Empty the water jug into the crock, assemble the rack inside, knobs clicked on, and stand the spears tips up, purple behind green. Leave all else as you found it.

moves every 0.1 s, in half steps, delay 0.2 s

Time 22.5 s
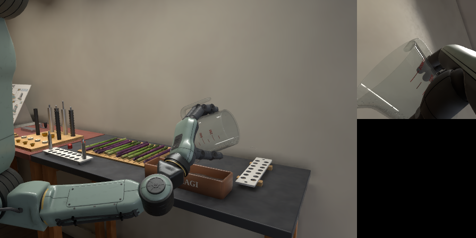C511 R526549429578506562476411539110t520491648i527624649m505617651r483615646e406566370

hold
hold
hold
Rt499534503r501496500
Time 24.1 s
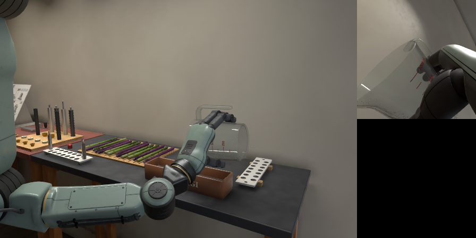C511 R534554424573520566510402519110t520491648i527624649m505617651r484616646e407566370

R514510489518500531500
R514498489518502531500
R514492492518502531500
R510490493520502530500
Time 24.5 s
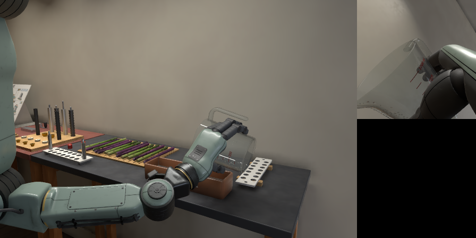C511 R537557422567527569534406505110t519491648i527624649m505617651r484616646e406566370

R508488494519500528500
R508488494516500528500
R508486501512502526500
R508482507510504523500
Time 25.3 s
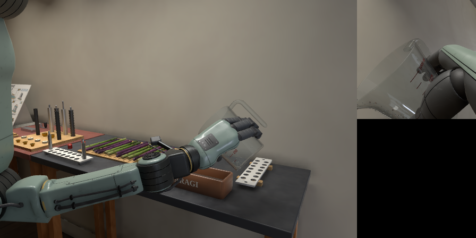C511 R540552423557536574566426486110t519491648i527624649m505617651r484616646e406566369

R501492524505504514500
R501494524506504511500
R500496527506502511500
R499498528507502512500
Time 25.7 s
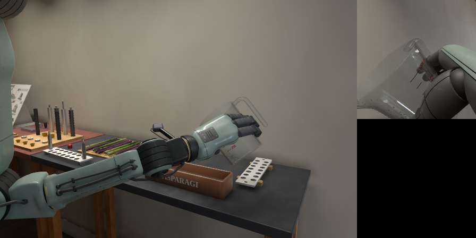C511 R541550429555539574573434480110t519491648i527624649m505617651r484616646e407566369

R499498528507504512500
R497500530507504510500
R496500531507504510500t499534503i501488503r500496501
R497502532507504512500
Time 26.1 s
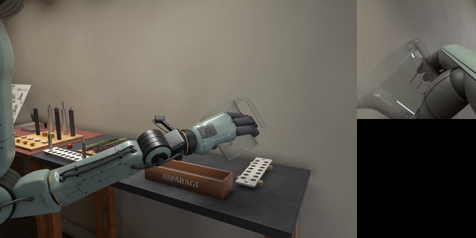C511 R540550435553540575578442475110t519491648i527624649m505617651r484616646e409566368

R496502535508504511500r500494501
R496504535507506510500
R494504535507506510500
R492504539507508510500
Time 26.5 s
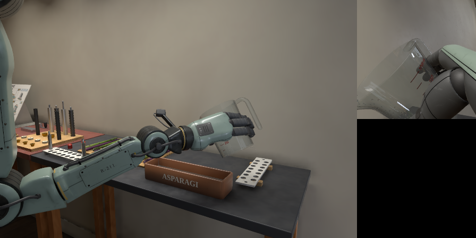C511 R540551443553540575581450469110t518491648i527624649m505617651r484616646e411567368

R493506540507508510500
R491506544510508510500
R489510548513510510500
R487510552512512509500
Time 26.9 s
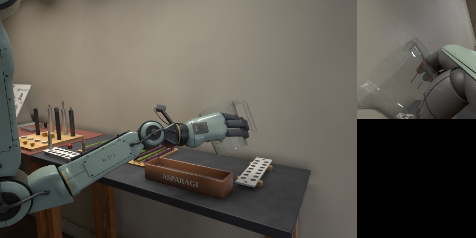C511 R538553452554539574582459461110t518491648i527624649m505617651r484616646e415567370

R483512558513514510500
R479518568514518512500t501534503i499489503r500495500
R477520577517520512500
R472524583518524511500
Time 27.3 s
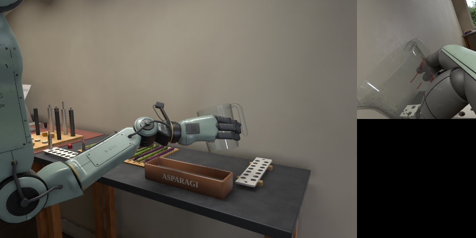C511 R535556464560536571580470448110t518491648i527624649m505617651r484616646e420567375

R469528586520526513500
R469530583521526512500
R472532576518526511500
R478532561517522510500
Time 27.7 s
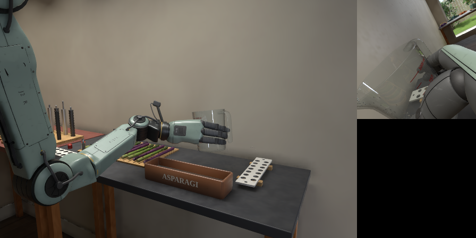C511 R529561482571531563569486429110t518491648i527625649m505617651r483616646e427564391

R484528545514518509500
R489524526510514507500
R494516515506508505500t502534503i500488503
hold
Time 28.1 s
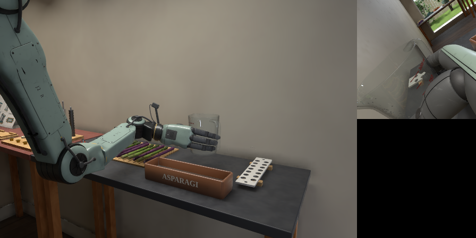C511 R525568492579528555558498418110t518491648i527625649m505617651r483616646e430560405

R500502500
hold
hold
R500510500500504500500
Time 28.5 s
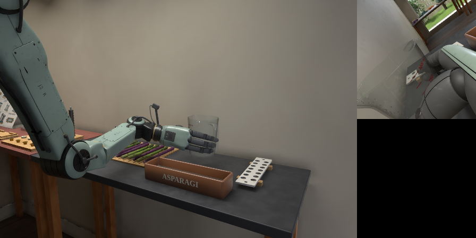C511 R524569493579528554557500418110t519491648i527624649m505617651r483616646e430559406

R498520501500506500500
R500522503500504500500
R501520502501502502500
R500518500
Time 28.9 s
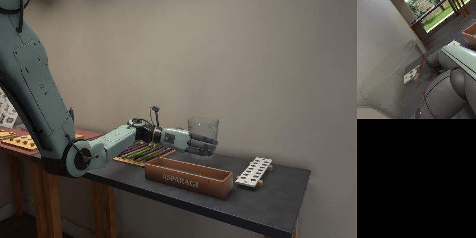C511 R525572493581528552554500416110t519491648i527624649m505617651r483616646e430559408

R499514498
R497510500
R498508501
R500506500
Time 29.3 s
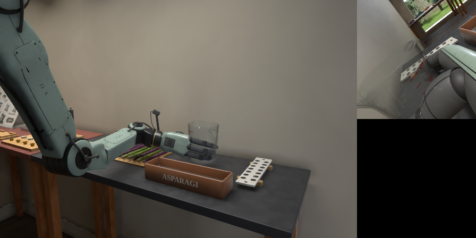C511 R524576493581529552554500416110t519491648i527624649m505617651r483616646e431559409

hold
hold
Rt500517503i500494502m500494500r500498500
Rt499500500i500499500m499500500r499500500
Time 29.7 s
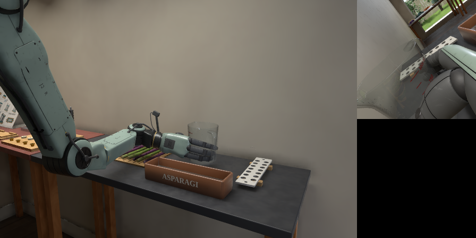C511 R524576493581529552554500416110t520491648i527624649m505617651r483616646e431559409

Rt500499500i499500500m500501500r500501500
Ri500501500r500501500
Rm500501500r500501500
Rt500501500m500502500r500502500
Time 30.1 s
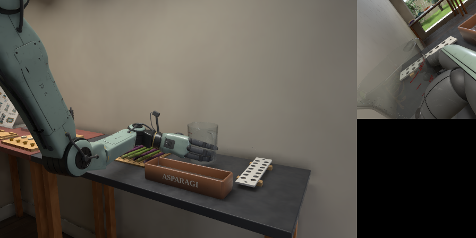C511 R524576493581529552554500416115t519488648i527626648m505618651r483617646e431559409

Rt500498499i500502499m500505500r500506500
Rt500494498i500505497m500510498r500512498
Rt500490495i500509494m500512495r500514495
Rt500489494i500510493m500513493r501511495
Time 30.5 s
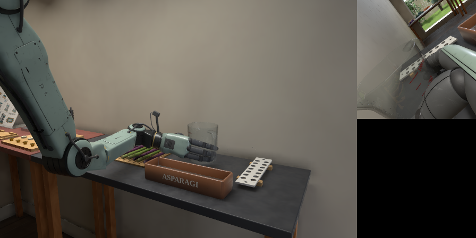C511 R524576493580529552554500416115t519485647i527629647m505624650r483624645e431559409

Rt500490493i500509493m500512492r501509494
Rt499494495i500505496m501510493r500509494
Rt500497497i500502499m501509494
hold
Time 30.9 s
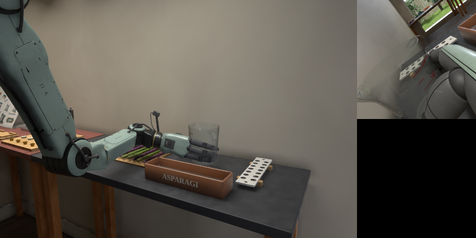C511 R524576493580529552554500416115t519473639i527640639m505639641r484638638e431559409

hold
R500500500500502500500m500502499
R500498500m500501499
Rm500501500
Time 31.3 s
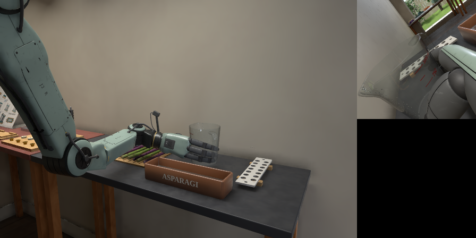C511 R524576493581529552554501416115t520472638i527641639m506643638r483641636e431558409

R492494496i501499500m500500501
R482488489i501498501m500499501
R471482482m500498501
R466478478i499500500m500498501
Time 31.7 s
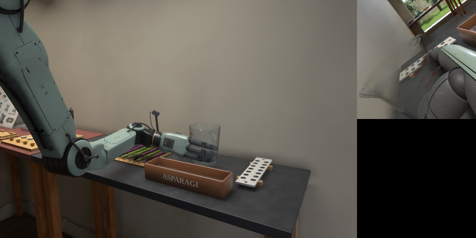C511 R523575492581529551553501415115t520472638i528640639m506643639r483641636e430559407

R461472474
R454462472i500501500
R452454469
R457452472
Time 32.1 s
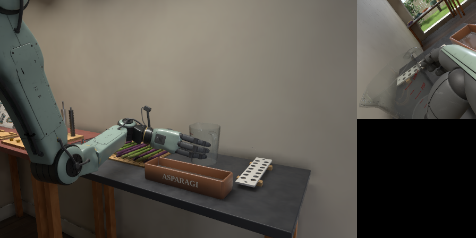C511 R514569487581529551554501416115t520472638i527640640m506641640r483642636e425562400

R467456480
R479466486
R488480491
hold
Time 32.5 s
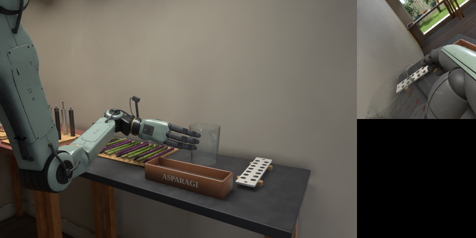C511 R506559481581529551554501416115t520472638i527640640m506641640r483642636e422564396

R500498500
hold
hold
Ri500499500m500498501
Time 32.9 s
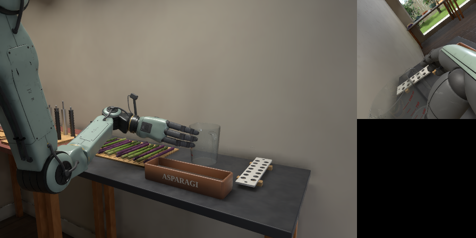C511 R505558481581529551553500415115t520472638i527640640m506641640r483642636e422564395

Rt500503503i497496503m499486503r500489503
Rt500508506i494491506m500440492r500450502
Rt497515508i493485508m502421466r502416474
Rt501512507i495488506m503437450r503426445
